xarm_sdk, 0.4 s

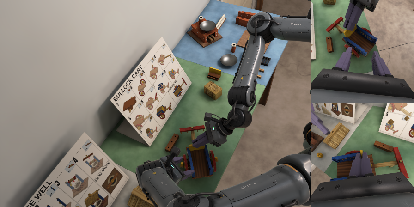R 431 122 142, 61 46 -64, 60 -80 0, 5. L 417 248 177, -20 -67 -71, -91 39 -12, 54. Base. Camera 141 681 1234, 39 -48 -79, -85 -51 -12
right.set_servo_cartesian([430.7, 122.2, 142.0, -179.6, -50.3, 36.6])
right.set_gripper_position(44)
left.set_servo_cartesian([417.5, 247.6, 176.9, -170.8, -43.6, -119.5])
left.set_gripper_position(485)
base.move(0.0, 0.0, 0.0)

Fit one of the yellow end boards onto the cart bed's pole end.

right.set_servo_cartesian([430.2, 122.9, 119.4, -179.6, -50.3, 36.6])
right.set_gripper_position(0)
left.set_servo_cartesian([417.4, 247.6, 176.9, -170.8, -43.6, -119.5])
base.move(0.1, 0.0, 0.0)
